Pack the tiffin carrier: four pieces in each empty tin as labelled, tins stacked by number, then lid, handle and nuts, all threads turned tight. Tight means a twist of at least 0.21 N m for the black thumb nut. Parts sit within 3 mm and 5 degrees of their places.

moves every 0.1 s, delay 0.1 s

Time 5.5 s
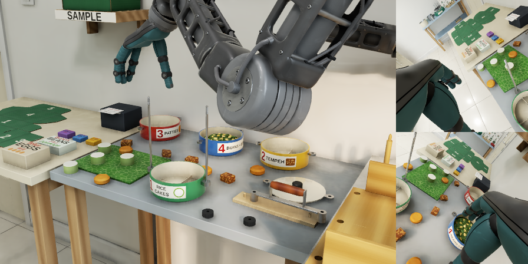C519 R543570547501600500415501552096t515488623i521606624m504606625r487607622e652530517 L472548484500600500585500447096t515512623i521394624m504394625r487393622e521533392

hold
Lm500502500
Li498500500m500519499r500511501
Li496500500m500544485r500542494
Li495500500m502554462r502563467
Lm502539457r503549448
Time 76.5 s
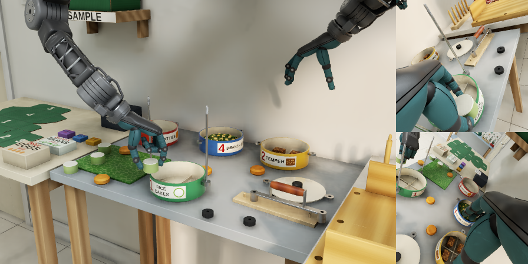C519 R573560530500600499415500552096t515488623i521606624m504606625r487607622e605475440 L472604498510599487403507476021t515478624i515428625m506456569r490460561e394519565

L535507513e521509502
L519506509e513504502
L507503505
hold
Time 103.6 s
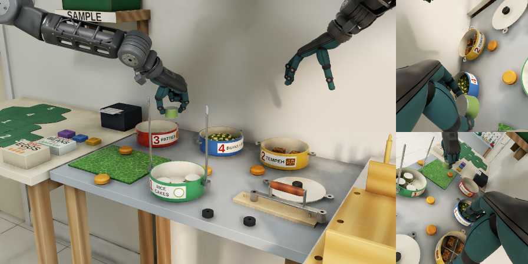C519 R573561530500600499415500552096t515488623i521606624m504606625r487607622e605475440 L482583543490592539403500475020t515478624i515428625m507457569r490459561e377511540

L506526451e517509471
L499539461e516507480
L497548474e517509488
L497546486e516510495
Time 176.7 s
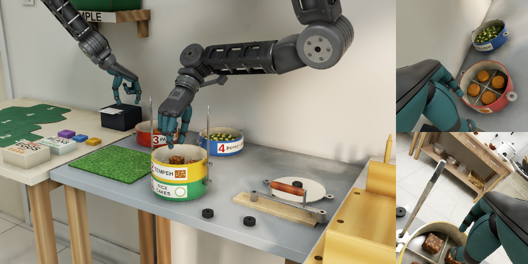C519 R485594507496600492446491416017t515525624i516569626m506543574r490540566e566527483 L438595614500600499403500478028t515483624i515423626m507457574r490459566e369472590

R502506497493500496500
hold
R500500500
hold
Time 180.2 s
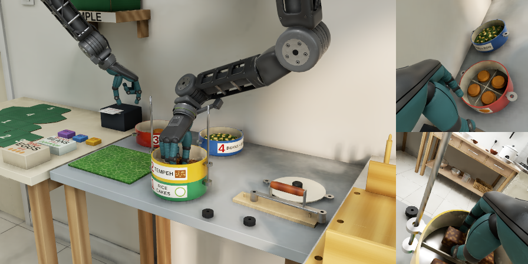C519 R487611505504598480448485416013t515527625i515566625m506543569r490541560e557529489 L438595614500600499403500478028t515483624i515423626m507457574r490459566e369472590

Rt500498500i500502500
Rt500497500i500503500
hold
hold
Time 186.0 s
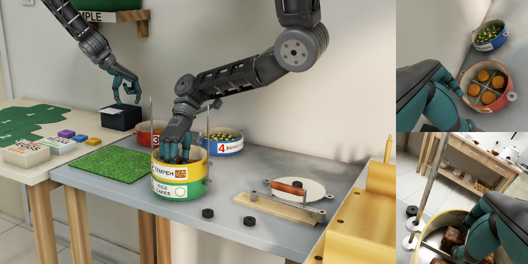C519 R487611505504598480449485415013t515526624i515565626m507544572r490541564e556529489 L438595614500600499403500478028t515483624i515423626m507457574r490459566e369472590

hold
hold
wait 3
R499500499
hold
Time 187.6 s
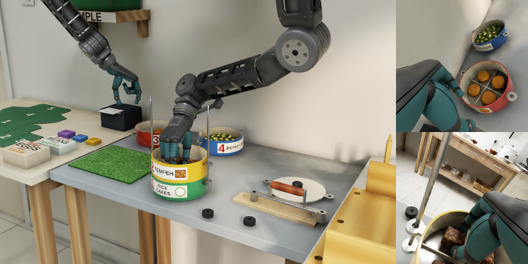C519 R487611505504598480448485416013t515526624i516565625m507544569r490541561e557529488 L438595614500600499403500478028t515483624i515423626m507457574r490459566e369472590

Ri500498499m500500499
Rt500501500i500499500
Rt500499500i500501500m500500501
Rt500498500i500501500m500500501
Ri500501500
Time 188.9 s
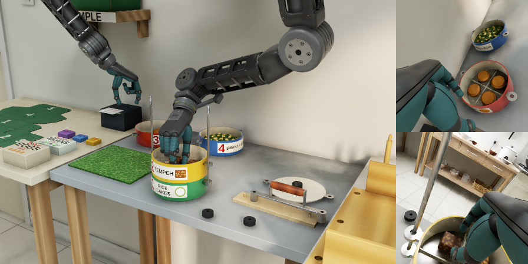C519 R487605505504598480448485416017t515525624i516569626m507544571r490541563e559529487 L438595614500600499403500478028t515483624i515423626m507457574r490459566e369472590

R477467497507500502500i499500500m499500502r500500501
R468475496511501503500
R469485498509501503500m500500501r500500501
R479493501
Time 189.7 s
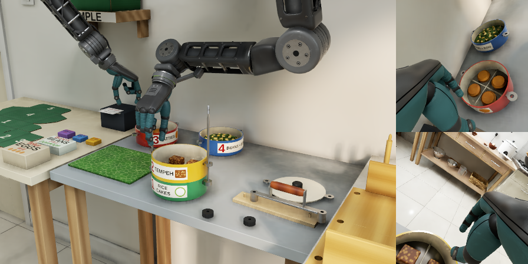C519 R472590505500600492448494415016t515525624i515569626m506543574r490541566e556529486 L438595614500600499403500478028t515483624i515423626m507457574r490459566e369472590

hold
Lt500503500i501495500m499500504
Lt500512501i503486501m498495522
Lt500522501i505481501m498472544
Lt500524499i507479499m501448543
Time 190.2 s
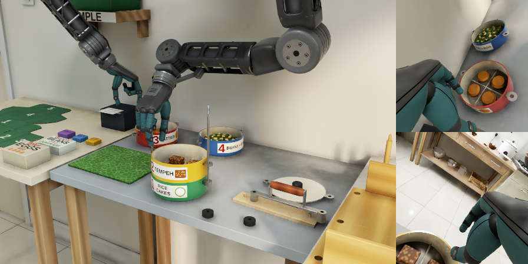C519 R473590505500600492447494415016t515525624i515569626m506543574r490541566e557529486 L438595614500600499403500478042t515491625i517412627m504455590r490459566e369472590

Lt500516497i505487498m502449525
Li503492498m501465506
Lm500483500
hold
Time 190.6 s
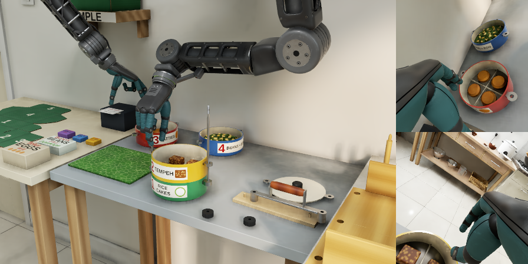C519 R473590505500600492447494415016t515525624i515569626m506543574r490541566e557529486 L438595614500600499403500478096t515511623i523395625m507398625r490459566e369472590

hold
hold
R504492495500507500500 L500497500500493501500t500485501i500511501m500511500
R509485488501515500500 L501495500500486501500t500483501i500512501m500512500
R519484474501523500500 L503496499499479502500t500486501i501512500m500512500
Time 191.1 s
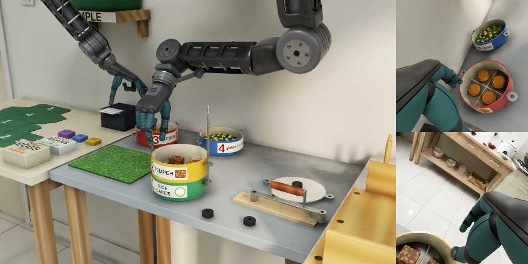C519 R473589504500600492445494417016t515525624i515569626m506543574r490541566e558529485 L438595614500600499403499474096t515508624i523398625m506396625r490459566e369472590

R528487463501529500500 L503498500498473502500t500487500i501511500m500512500
R535490455501532500500 L504500502499470502500t500486500i500512500m500512500
R537491452502532499500 L504502501498469503500t500487500i500512500m500512500e503508500
R537491451502532499500 L504504501498469503500t500489500i500512500m500512500e505510502
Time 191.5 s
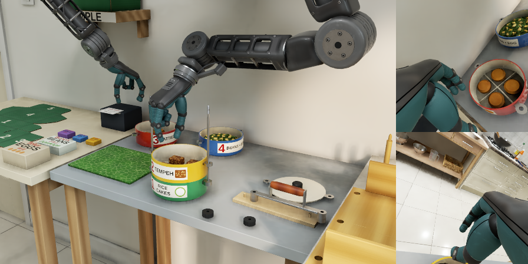C519 R483583491498600494417495444016t515525624i515569626m506543574r490541566e575521461 L439594615497600497419496442058t515488624i524415626m506414625r490459566e367472589

R538491452501533499500 L504504503498469502500t500491500i500512500m500512500
R539491453501533499500 L503506502498469502500t500493500i500507500m500512500
R537490455501532499500 L504505502498470502500t501498499m500502499r500500499
R531489463502527499500 L503505502498474501500t500498500i500504500m500504500r499500500
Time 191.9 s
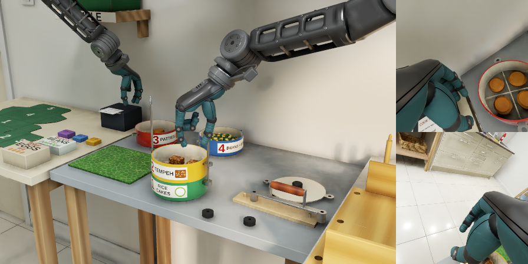C519 R499579471498600497401498488016t515525624i515569626m506543574r490541566e592494435 L440595615496600492452491413031t515476625i524429626m506429625r490459566e370478589

R524490472501521499500 L502504502498480501500t500498500i500503500m500502500
R519491477501518499500 L501503502498483501500t500499500r500500501
R517492480501517499500 L502503502499484500500t500497499i500503499r501500500
R514493483501513500500 L502503501499487500500t500501500i500501500
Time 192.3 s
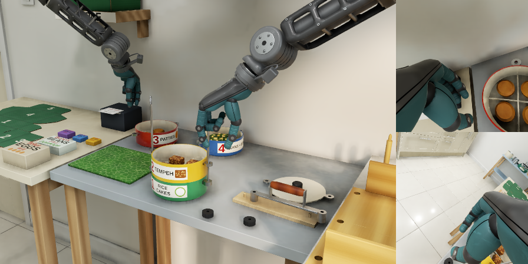C519 R510575458499600499402499522016t515525624i515569626m506543574r490541566e599471429 L442597616498599488483488402026t515473624i524432626m506432625r490460566e372484588

R511495488500510500500 L501503500499490500500t500501500
R509496491500509499500 L501501502499491500500i500499500
R509495490500510499500 L501502501499491500500
R509495489500510499500 L501502501499490500500
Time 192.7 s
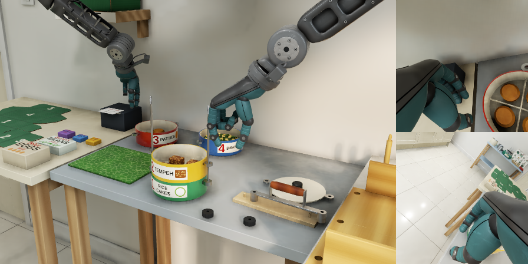C519 R515572452499600499407500537016t515525624i515569626m506543574r490541566e601462429 L442598616501599486499486401025t515474624i524433625m506432625r491460566e374487588

R510495490500509500500 L501502501499489500500
R511496489501508500500 L502504501499483500500
R512497488501507500500 L503506502498475500500
R508498491500505500500 L504507502497470499500e513518499
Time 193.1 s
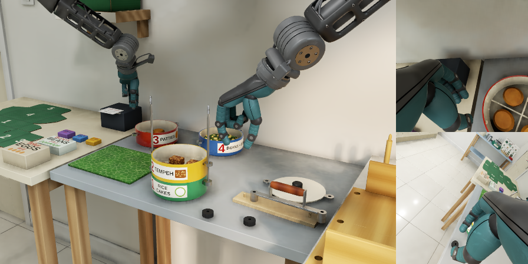C519 R519570447500600499413500549016t515525624i515569626m506543574r490541566e604458432 L443599617503599485517485403026t515474624i524433625m506432625r491460566e375490587

L503507503497469499500e514518499
L502508503497469499500e514518498
L502509501497469499500
L502510501498470498500
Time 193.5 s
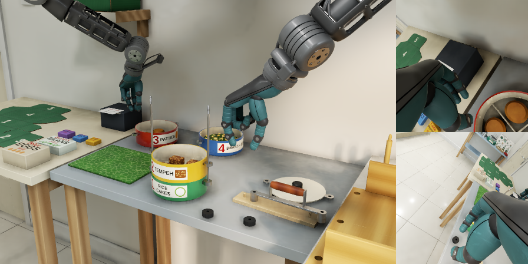C519 R521570445500600499415500552016t515525624i515569626m506543574r490541566e605457433 L445602618512598484557480420026t515474624i524433625m506432625r491460566e381498586

L502510501499472498500
L501509501499477499500
L501508500499484499500
L500505500499491499500
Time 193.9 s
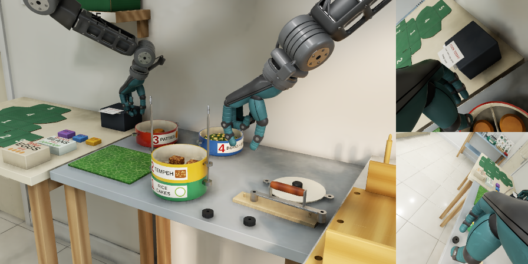C519 R521570445500600499415500552016t515525624i515569626m506543574r490541566e605457433 L446606618520597488583477449026t515474624i524433625m506432625r491460566e386505584

hold
hold
hold
L501509500t500496500i500504500m500504500
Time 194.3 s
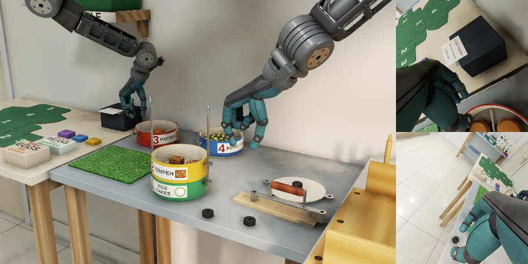C519 R521570445500600499415500552016t515525624i515569626m506543574r490541566e605457433 L446608618522597488587476456026t515474624i524433625m506432625r491460566e387506583

L501518500t500498500i500501500m500501500
L501525499t500496500i500501500m500502500r499500498
L500527500t501500500r499500500e513510498
L499523501t500498500i500502500m500502500r500500499
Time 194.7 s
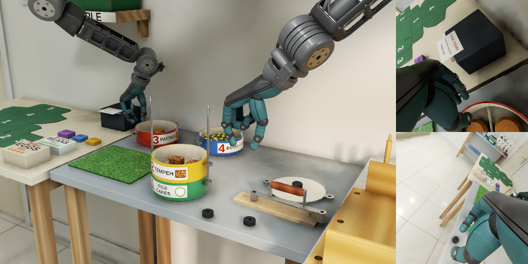C519 R521570445500600499415500552016t515525624i515569626m506543574r490541566e605457433 L446614618522597488586476456021t515471624i524435625m506434625r490459565e390509582

L500516501t500499500i499500500m500501500r500500501
L499509500t500497500i500501500m500501500r500500499
L500503499t500499500r500500501
Lt500498500i500502500m500502500r500500499
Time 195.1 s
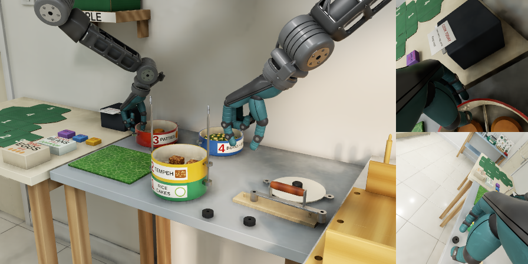C519 R521570445500600499415500552016t515525624i515569626m506543574r490541566e605457433 L446621618521597488586476456018t515469624i523435625m506436625r490460565e394512581

Lt500499500i500501500m500501500r500500501
Lt500501500
hold
Lt499497500i500504500m500505500
hold
Li500504500m500505500
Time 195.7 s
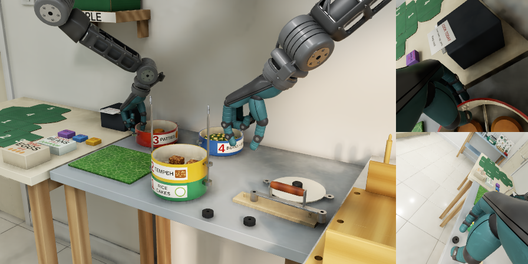C519 R521570445500600499415500552016t515525624i515569626m506543574r490541566e605457433 L446621618521597488586476456015t515468624i524438625m506438625r490460566e394512581

Lt500497500i500504500m500505500
Lt500497500i500504500m500505500
Lt500497500i500505500m500505500
Lt500496500i500505500m500504500
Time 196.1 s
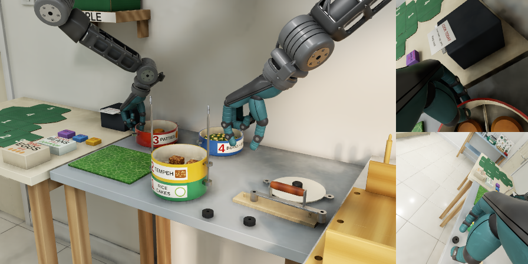C519 R521570445500600499415500552016t515525624i515569626m506543574r490541566e605457433 L446621618521597488586476456004t515464624i524443625m506445625r490460566e394512581

Lt500500501i500505500m500500499
Lt501493498i499503499m500504498
Lt503477490i497508495m499511494r500500498
Lt505465481i496514492m499517491r500500497
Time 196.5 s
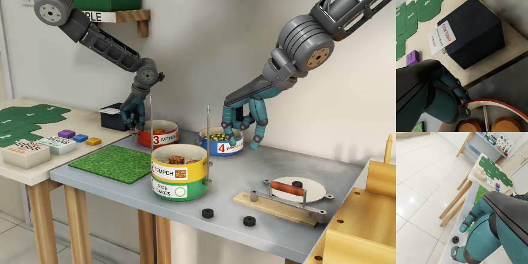C519 R521570445500600499415500552016t515525624i515569626m506543574r490541566e605457433 L446621618521597488586476456000t515463625i524448626m506447625r490460566e394512581

Lt505464479i496517491m499518489r500500497
L500497501r500500497
L500491501m499519489r500500497
L500485501
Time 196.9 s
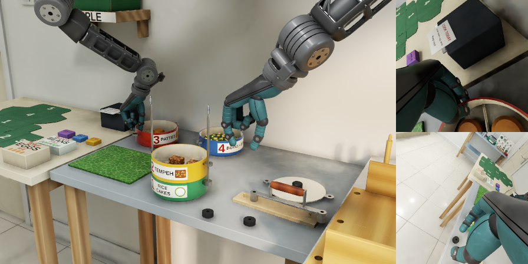C519 R521570445500600499415500552016t515525624i515569626m506543574r490541566e605457433 L446621618521597488586476456000t515460624i524448624m506448625r490459562e394512581

L500484500i495516492r500499497
L500486500
hold
Lm498519488r500499498
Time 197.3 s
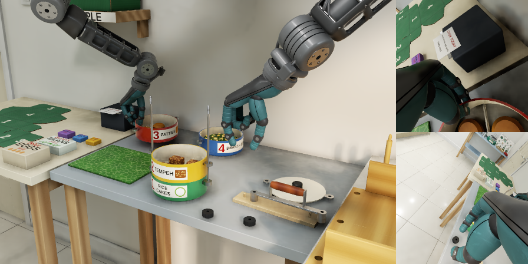C519 R521570445500600499415500552016t515525624i515569626m506543574r490541566e605457433 L446615618521597489587476456000t515460624i524448624m506448625r490458558e390509582

hold
hold
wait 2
L500500501
hold
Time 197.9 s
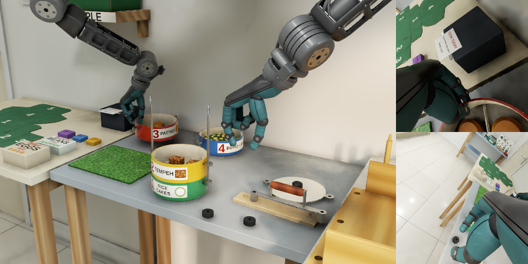C519 R521570445500600499415500552016t515525624i515569626m506543574r490541566e605457433 L446615618521597489587476456000t515460624i524448624m506448625r490458557e390509582

L500499501
hold
hold
L503489498499501499500
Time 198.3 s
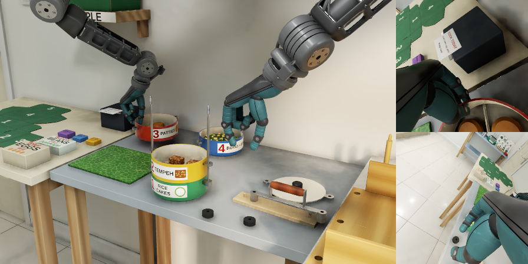C519 R521570445500600499415500552016t515525624i515569626m506543574r490541566e605457433 L446615618521597489587476456000t515460624i524448624m506448625r490458557e391509582

L506479494498503499500
L511475489497512499500
L516478484498522500500
L520481479499529500500e494490507
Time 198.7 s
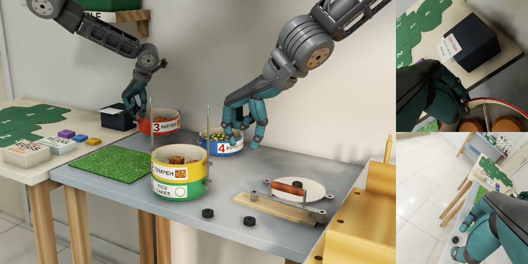C519 R521570445500600499415500552016t515525624i515569626m506543574r490541566e605457433 L449608615520597484581475447000t515460624i524448624m506448625r490458557e388507583

L522482477499531499500i495515493r500499499
L521483477499532499500
L521485476499532499500
L521486476499532499500t504464479i493512494m498520487
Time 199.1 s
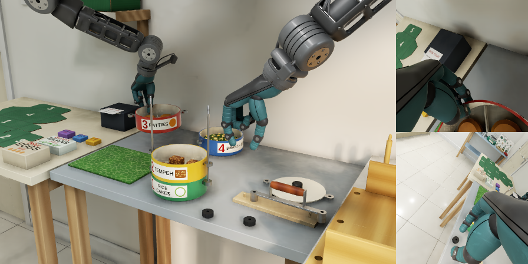C519 R521570445500600499415500552016t515525624i515569626m506543574r490541566e605457433 L457600605510597477550475417000t516461624i527450624m506448625r490457556e386504585

L521486476500531499500
L520487475500531500500e501496506
L520488474499531500500i496515493e502496507
L520487475499532499500e502496506
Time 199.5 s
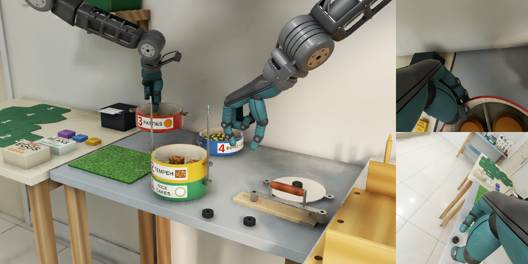C519 R521570445500600499415500552016t515525624i515569626m506543574r490541566e605457433 L465595594499597475508475403000t516460623i524448625m506449625r490457556e385502586

L519488474499532499500e502497505
L518488473499531500500
L518488474499531500500
L517489474499531500500
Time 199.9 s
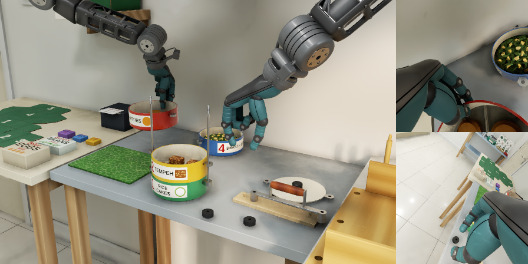C519 R521570445500600499415500552016t515525624i515569626m506543574r490541566e605457433 L474590582488597479459475412000t516461624i527450624m506449625r490457556e387501589

L516489473499532500500
L516489473499532500500
L515489473499532500500e510499509
L514489473499531500500e513499510
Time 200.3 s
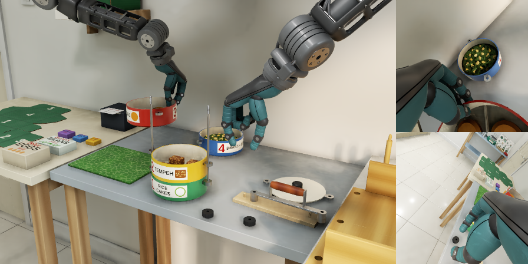C519 R521570445500600499415500552016t515525624i515569626m506543574r490541566e605457433 L480585571480597486424476439000t516461624i527450624m506449625r490457556e389501591

L514489473499531500500
L513489472499531501500
L512490472500532501500
L511490473500532501500
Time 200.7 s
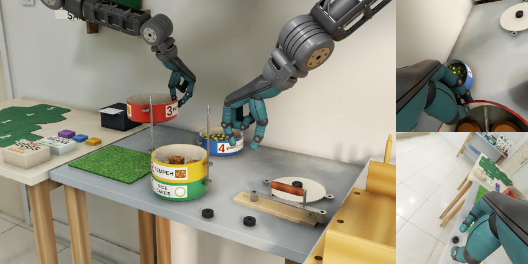C519 R521570445500600499415500552016t515525624i515569626m506543574r490541566e605457433 L484582561476597495407476473000t516461624i527450624m506449625r490457556e393501594

L511490473500532500500
L510489473500532500500t505463479i492514493e524501512
L509490472500531501500
L508490473500531501500
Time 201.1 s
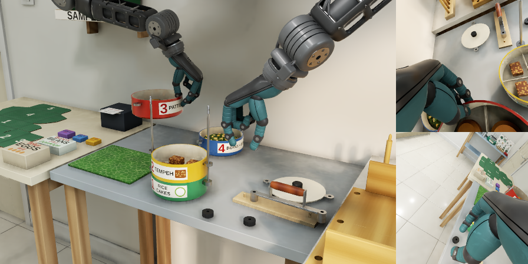C519 R521570445500600499415500552016t515525624i515569626m506543574r490541566e605457433 L489578550478597507404477518000t516461624i527450624m506449625r490457556e400502598

L507490472500532501500
L506490473500532501500
L506490473500532501500
L504490472500531501500i492515492
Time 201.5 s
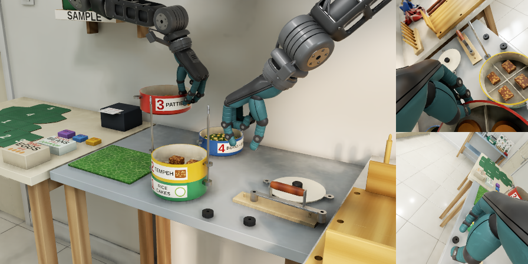C519 R521570445500600499415500552016t515525624i515569626m506543574r490541566e605457433 L492574539483597517422477558000t516461624i527450624m506449625r490457556e412503602

L503490472500531501500e542499508
L502490472500532501500
R500500500 L502490473501532500500
L500490472501531500500
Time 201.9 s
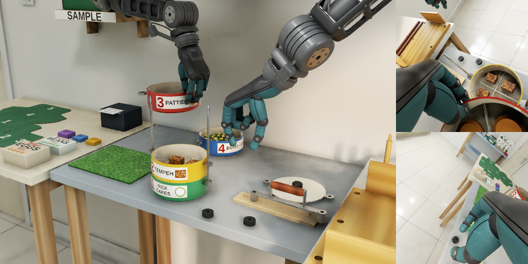C519 R521570445500600499415500552016t515525624i515569626m506543574r490541566e605457433 L493570528493597523456476587000t516461624i523449625m506449625r490457556e427503605

L499490471500531501500
L498490471500532501500
L496491470501530500500
L492492466501522500500
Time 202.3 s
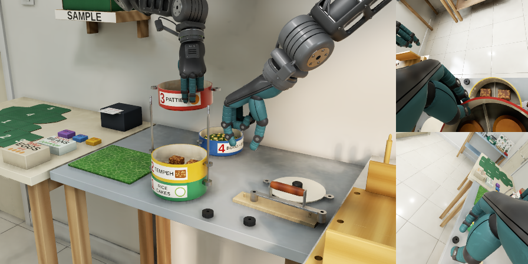C519 R521570445500600499415500552016t515525624i515569626m506543574r490541566e605457433 L493566516504597524499476597000t516461624i523449625m506449625r490457556e445503604

L489493464501513500500
L489498470501506501500i496515492m498518488e511518478
L490503479e496521480
L494504489e492515487
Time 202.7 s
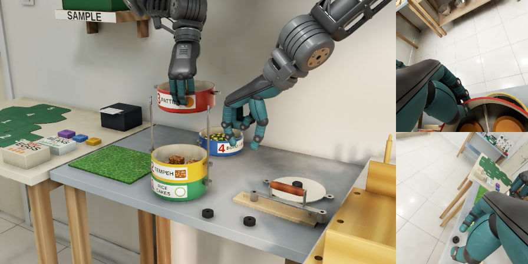C519 R521570445500600499415500552016t515525624i515569626m506543574r490541566e605457433 L489565503508597523516476596000t516461624i526449624m506449625r490457556e455507597

Le497505495
hold
hold
L497499496501499500500e496505496
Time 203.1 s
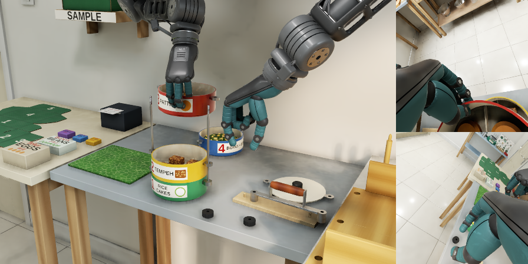C519 R521570445500600499415500552016t515525624i515569626m506543574r490541566e605457433 L488566501507597523516476596000t516461624i527450624m507448625r490457556e453510594

L495499491501498499500e491511491
L493500487500496499500e486515487
L493501487500496498500e488514488
L494501489500496498500
